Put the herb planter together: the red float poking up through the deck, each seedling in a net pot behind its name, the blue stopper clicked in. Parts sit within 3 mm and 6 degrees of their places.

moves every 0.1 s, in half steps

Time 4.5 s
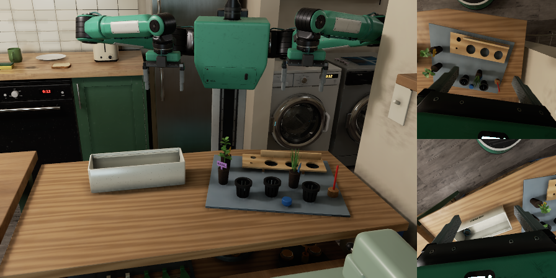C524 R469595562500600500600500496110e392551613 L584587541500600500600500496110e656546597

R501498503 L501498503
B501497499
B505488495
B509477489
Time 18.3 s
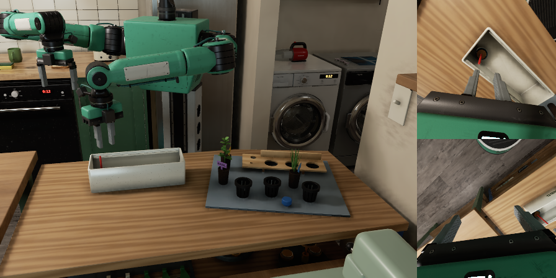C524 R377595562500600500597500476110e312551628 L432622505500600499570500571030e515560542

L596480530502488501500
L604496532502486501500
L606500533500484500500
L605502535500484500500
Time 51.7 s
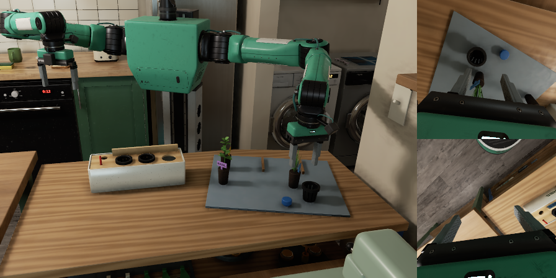C524 R377595561500600501597500476110e312551628 L582630491499600501404500473060e600566581

L539564496
L515550500498498499500e493510490
L504522502
hold
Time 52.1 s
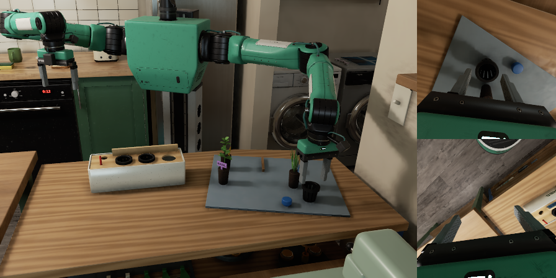C524 R377595561500600501597500476110e312551628 L588641490500600500405500470060e599568580

hold
hold
hold
hold
L495496502
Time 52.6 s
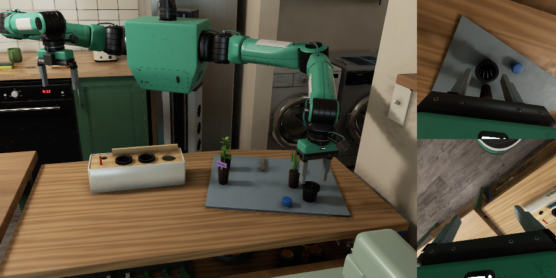C524 R377595561500600501597500476110e312551628 L587641490500600500404500470060e599568580

hold
L497496503
hold
hold
L500520504500500500506
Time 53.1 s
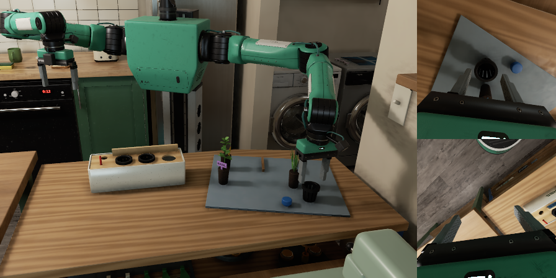C524 R377595561500600501597500476110e312551628 L587641490500600500404500470060e599568580

L499540506
L498530504
hold
hold
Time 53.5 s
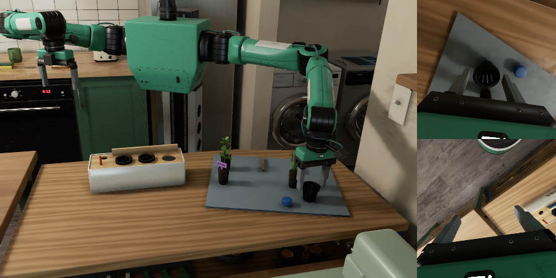C524 R377595561500600501597500476110e312551628 L587647490500600500404500470066e599570580

L498496504
hold
hold
L499498502501500498485
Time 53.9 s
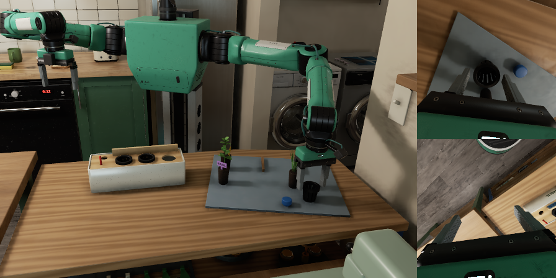C524 R377595561500600501597500476110e312551628 L587647490500600500404500470066e599570580

hold
L498496504
hold
L498492504
L499468502500500500497
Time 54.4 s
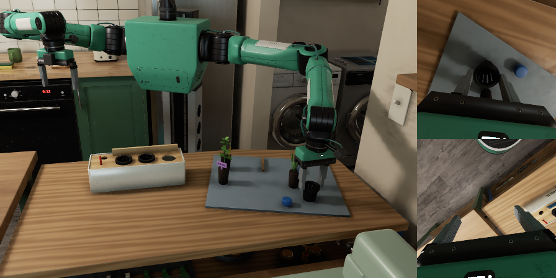C524 R377595561500600501597500476110e312551628 L587646490500600501404501470052e599570580

L499440502500500500496
L497412503500500500509
L493394506
L476394509500506500500e498466504
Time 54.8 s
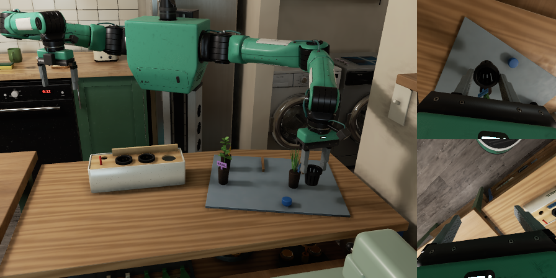C524 R377595561500600501597500476110e312551628 L587629490500600500404500470052e600566582

L451406515500512500500
L425426521500516500500
L407448526500516500500
L397470528500518500500
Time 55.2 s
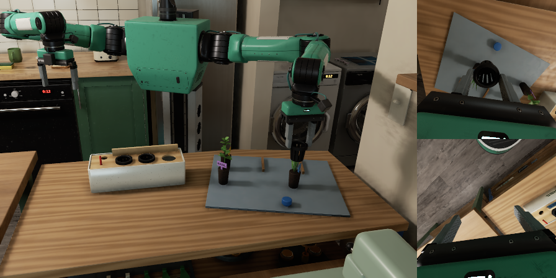C524 R377595561500600501597500476110e312551628 L572613494500600500402500481052e600561583

L395482529502518501500
L392490530502518501500
L390494529500518500500e477484474
L392494530500518500500
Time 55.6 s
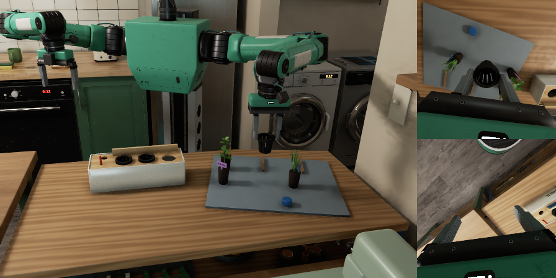C524 R377595561500600501597500476110e312551628 L548611500501600500400501495052e597558579

L392492530500518500500
L392494530502518501500
L392494530501518503500
L392494530499518502500e455482460
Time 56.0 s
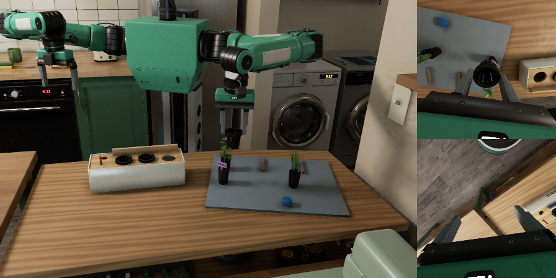C524 R377595561500600501597500476110e312551628 L525610506501600500400501509052e590556572

L392494530500518500500e447480456
L392496530500518500500e445482457
L393502528500516500500
L395506529499516502500
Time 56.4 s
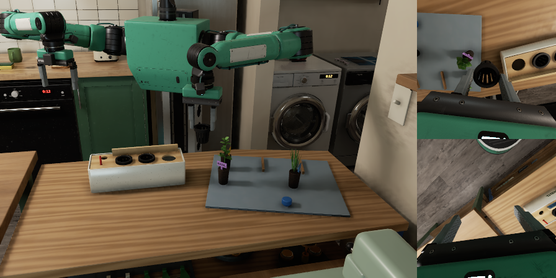C524 R377595561500600501597500476110e312551628 L501610511501600500402501521052e578552563

L396516530499518502500
L404534527500518500500
L415552523500518500500
L445560515e455518473
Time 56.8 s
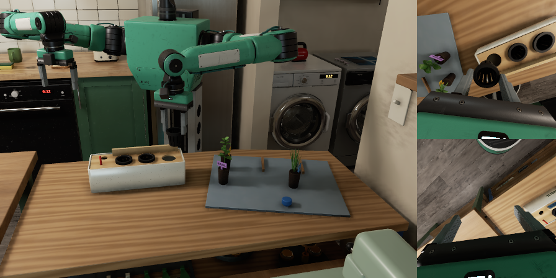C524 R377595561500600501597500476110e312551628 L480617517501600500406501535052e564553554

L476558509499504502500
L496534505
L501510503
hold
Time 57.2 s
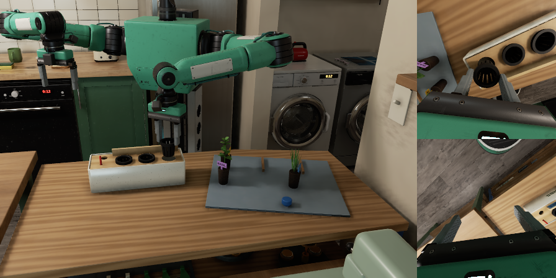C524 R377595561500600501597500476110e312551628 L477626517501600500407501536052e561556552

hold
hold
hold
L504498502
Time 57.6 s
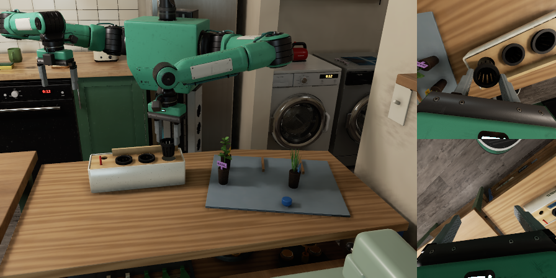C524 R377595561500600501597500476110e312551628 L476626517501600500407501536052e561556552

L505498502
L504498502
hold
hold
hold
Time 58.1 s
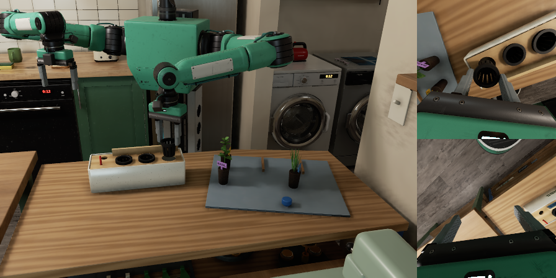C524 R377595561500600501597500476110e312551628 L477626517501600500407501536052e562556552

L499522502
L499544502
L499548502
L500540500
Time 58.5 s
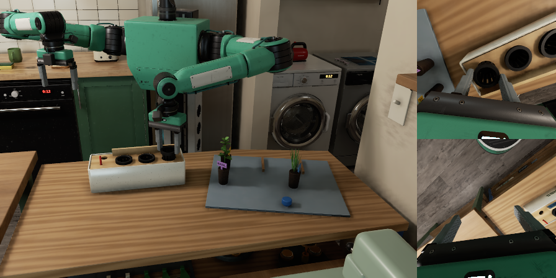C524 R377595561500600501597500476110e312551628 L477634517501600500407501536052e561560551

L501530503
L501520503
L501510503
hold
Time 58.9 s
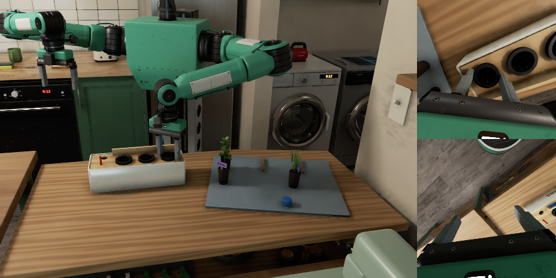C524 R377595562500600500597500476110e312551628 L477638517501600500407501536052e560562551

hold
L502500501500500500510
L502500501500500500508
hold
hold
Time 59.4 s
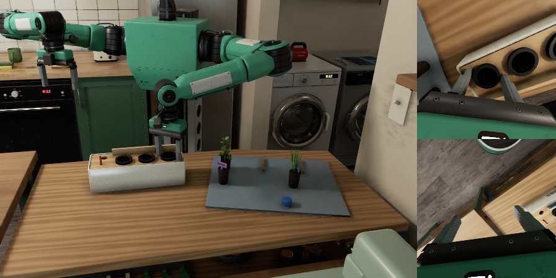C524 R377595561500600501597500476110e312551628 L477639517501600500407501536060e560562551

L504480502
L510448502
L535432501e527472517
L570440497500502500500e554476531
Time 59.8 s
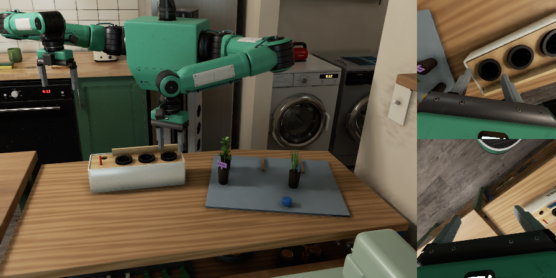C524 R377595561500600501597500476110e312551628 L480630517501600499407501536060e564558553

L597456494e572484544
L607468492
L607472492500502500500
L607476492
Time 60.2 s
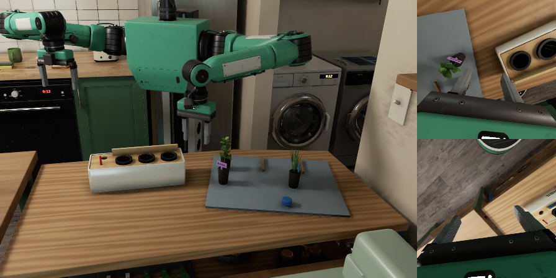C524 R377595561500600501597500476110e312551628 L502622515500600500407500538060e581557564

L607478492500502500500
L607480492
L607482492501502498500e547504548
L609482492
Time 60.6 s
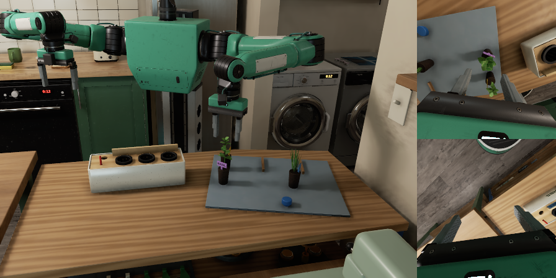C524 R377595561500600501597500476110e312551628 L526618513500600500408500539060e594559576

L607480492
L609482492500502500500
L607482492
L607486492
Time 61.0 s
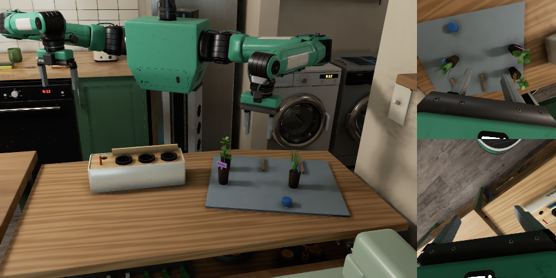C524 R377595561500600501597500476110e312551628 L550614511499600500408499540060e603562587

L607490492
L607494492501502498500
L593508494
L568528496498502499500e509506515
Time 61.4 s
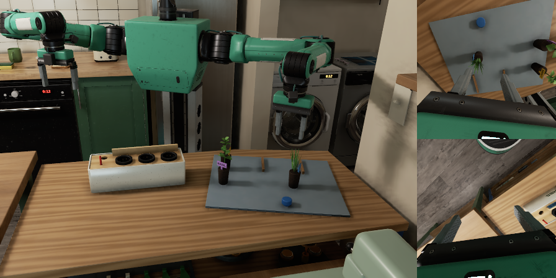C524 R377595561500600501597500476110e312551628 L573614509500600501409499541060e608565594

L538528498e505502509
L515512500
hold
hold
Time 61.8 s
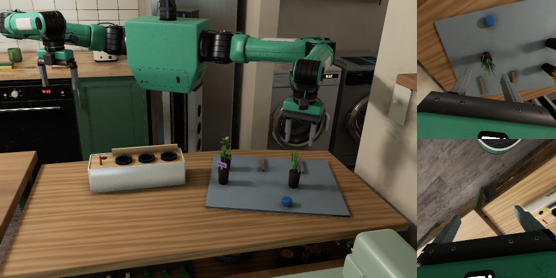C524 R377595561500600501597500476110e312551628 L578619508500600500409500542060e609566596

hold
hold
hold
L494496504
hold
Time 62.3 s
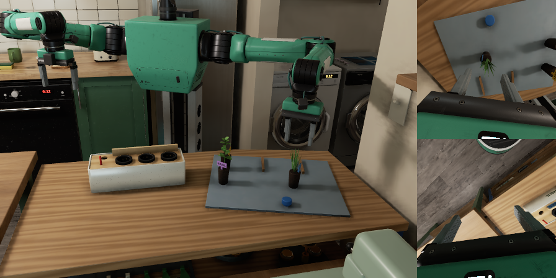C524 R377595561500600501597500476110e312551628 L578618508500600500409500542060e609566596

hold
hold
L498528504500500500504
L498558504
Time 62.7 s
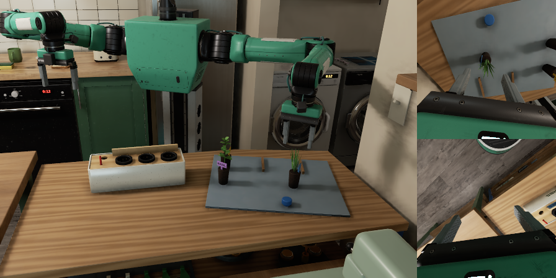C524 R377595561500600501597500476110e312551628 L577623509500600500409500542064e609566596

L499578502
L499584502
L498574504
L498552504
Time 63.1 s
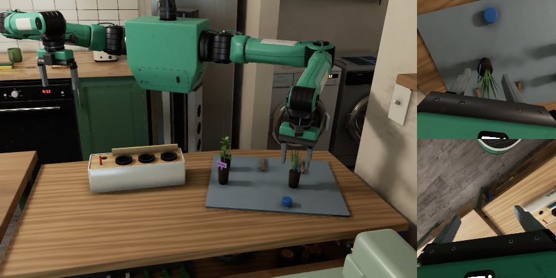C524 R377595561500600501597500476110e312551628 L577640508500600500409500542064e609569595

L499526502
hold
hold
L498496504
L498496504500500500474
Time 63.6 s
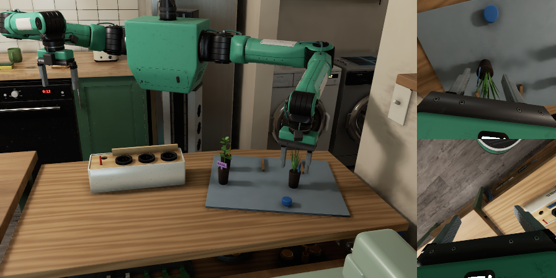C524 R377595561500600501597500476110e312551628 L578642509500600500409500542064e608570595

hold
hold
hold
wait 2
L499498502500500500497
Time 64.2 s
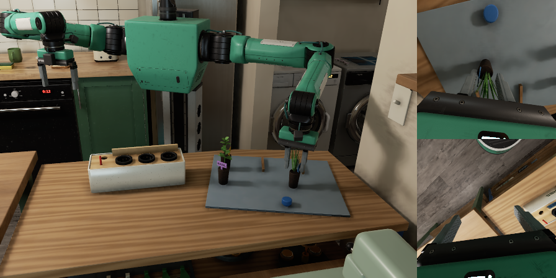C524 R377595561500600501597500476110e312551628 L577642509500600500409500542039e608570595

L499498502500500500496
L499492502500500500509
L498470504500500500497
L497444503500498500500
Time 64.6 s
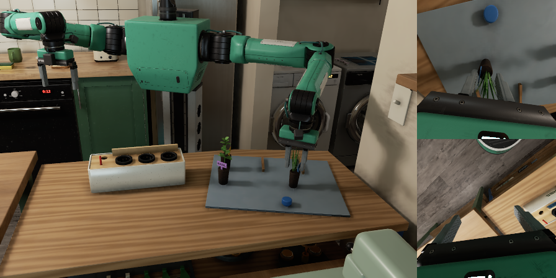C524 R377595561500600501597500476110e312551628 L578640509500600500409500542037e609570595

L488420503498492499500e497484497
L479410503500484500500e494476493
L468412503500474500500
L457422502501466498500
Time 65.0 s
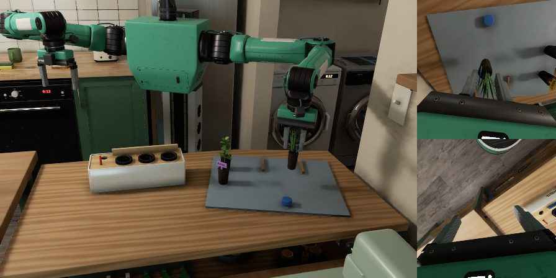C524 R377595562500600501597500476110e312551628 L573622509500600500405500530035e608566595

L446434502501464498500
L437444502500464500500
L428454503500462500500
L422464502500462500500
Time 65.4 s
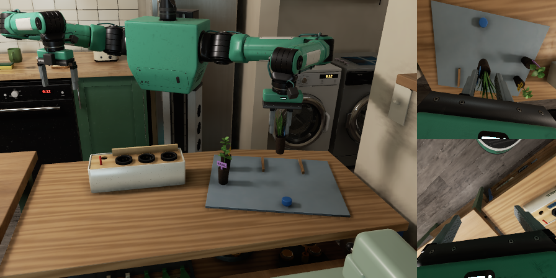C524 R377595561500600501597500476110e312551628 L560610509500600500400500503035e605562589

L418472502500464500500
L417480504500464500500
L415488503499462502500e466480458
L415492503499462502500e465478460
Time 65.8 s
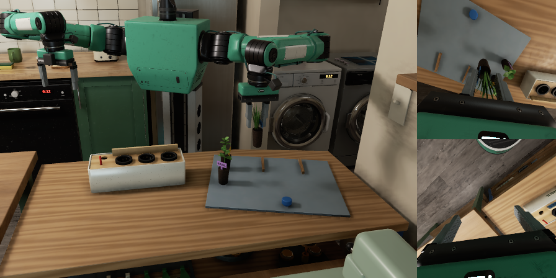C524 R377595561500600501597500476110e312551628 L542606508500600500403500475035e599558582

L416496501500464500500e462478458
L415498503500464500500
L415498503500462500500
L415498503500462500500
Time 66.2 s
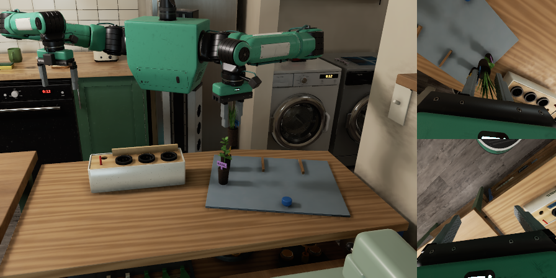C524 R377595561500600501597500476110e312551628 L524605508501600500414501449035e590554573

L415500503499464502500
L415500503499464502500
L416498501500464500500e442480458
L416498501500462500500e438480458
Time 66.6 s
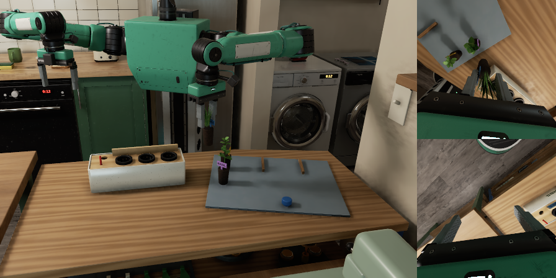C524 R377595561500600501597500476110e312551628 L505606508500600500432500427035e579550564

L415498503500462500500e440482464
L417500504499464502500
L418498502499464502500
L418498502500462500500
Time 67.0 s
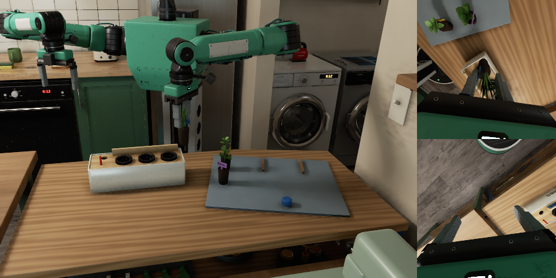C524 R377595561500600501597500476110e312551628 L486606508500600500455500411035e566547556

L416500501500462500500
L415500503500464500500
L417502504500464500500
L418504502499462502500
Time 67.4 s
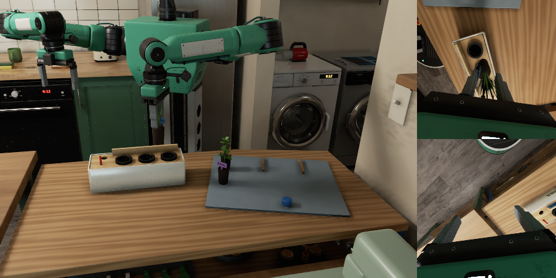C524 R377595561500600501597500476110e312551628 L468606508501600501482501402035e550545550

L418508502499462502500e423494480
L420512503499464502500
L422518502500464500500
L427528502500466500500
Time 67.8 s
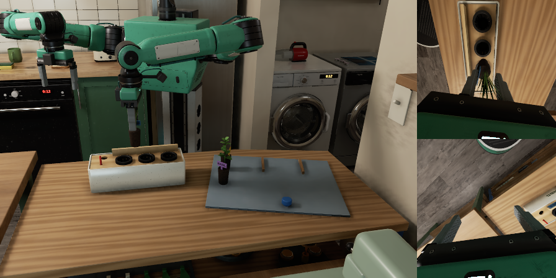C524 R377595562500600501597500476110e312551628 L450609508500600501510501401035e534544547

L446540502499476502500
L472544503499486502500e464516492
L491528500e479506497
hold
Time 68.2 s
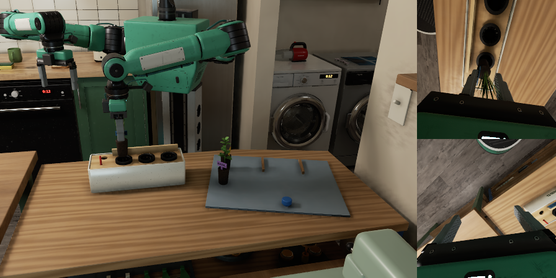C524 R377595561500600501597500476110e312551628 L441618508500600500523500403035e525547545

L503498503500500500500
hold
L503502503e493494501
L503524499496496498500e471460511
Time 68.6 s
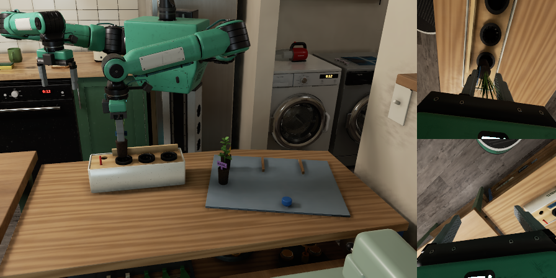C524 R377595561500600501597500476110e312551628 L441618508500600501523501403035e525546545

L505544494493490497500e447434520
L507548494494492495500e448450518
L505544498497496497500e456480509
L504536500498498499500e471498502
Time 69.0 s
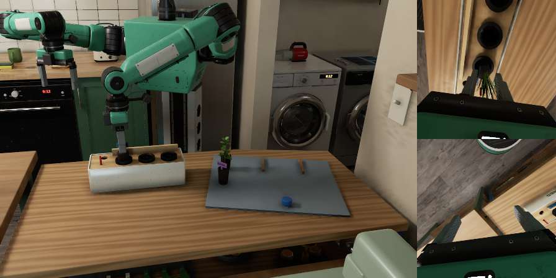C524 R377595562500600500597500476110e312551628 L442629507503600497528496404035e515535549

L504524500e485504500
L504510502
L503504503
hold
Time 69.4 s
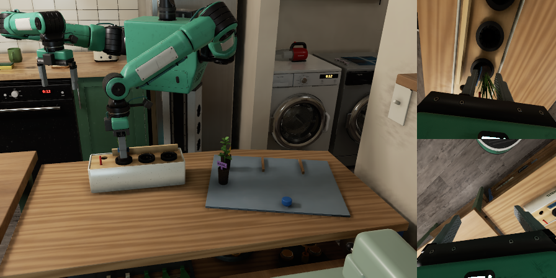C524 R377595562500600500597500476110e312551628 L442632507503600496528496404035e513535549

hold
L502500505500490500500e462470516
L501500507500480500500e438446531
Le454466523
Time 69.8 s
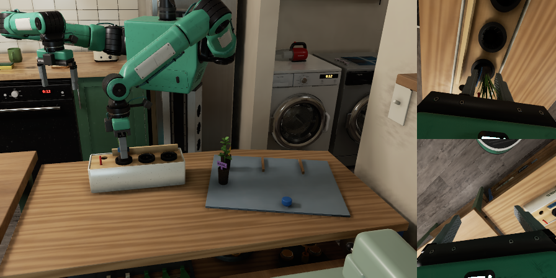C524 R377595561500600501597500476110e312551628 L442632507503600497535496407035e507528553

L501496503500494500500
hold
hold
hold
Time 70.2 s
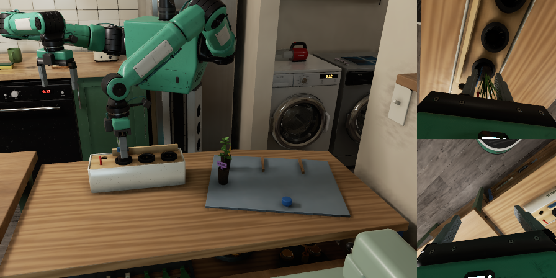C524 R377595561500600501597500476110e312551628 L442632507503600497538496408035e505527554

hold
L503498503
L505500502
hold
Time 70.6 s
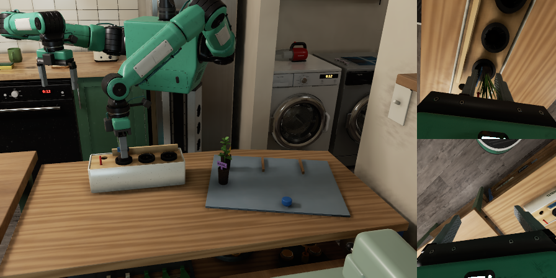C524 R377595562500600500597500476110e312551628 L442632508504600497538496408035e505527554

hold
hold
L503498503499500502523
hold
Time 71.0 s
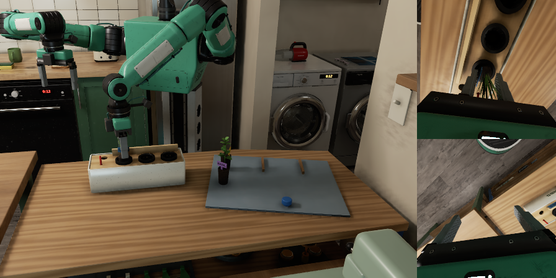C524 R377595562500600501597500476110e312551628 L442632508503600497538496408047e506527554

hold
hold
L504492502500502500500
L507466503500504500500
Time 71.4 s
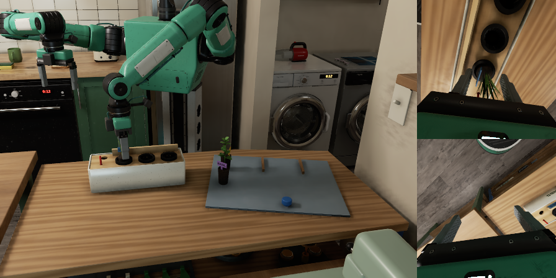C524 R377595561500600501597500476110e312551628 L443631508503600497537496407058e506526554

L515442505500506500500
L530446511500518500500
L542466515500532500500
L550480516500540500500
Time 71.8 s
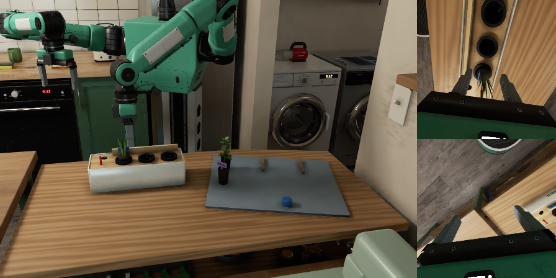C524 R377595562500600500597500476110e312551628 L449621510502600496520496402058e514520557

L552486517502540501500e565504497
L551488519502538501500e578522487
L551490519502538501500e586536484
L553492518500540500500e587544487
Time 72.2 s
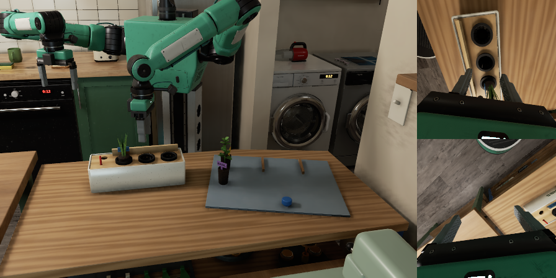C524 R377595561500600500597500476110e312551628 L460619514501600497490497401058e531523555

L553492518500540500500e578540494
L551492519503538499500e573540498
L549492518503538499500e565536501
L551494519500538500500
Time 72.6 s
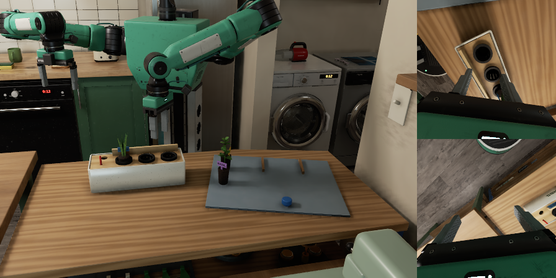C524 R377595561500600501597500476110e312551628 L471618517500600497461497408058e549530555

L551494519500538500500
L553496520500538500500
L551496519501540498500
L551496519501540498500
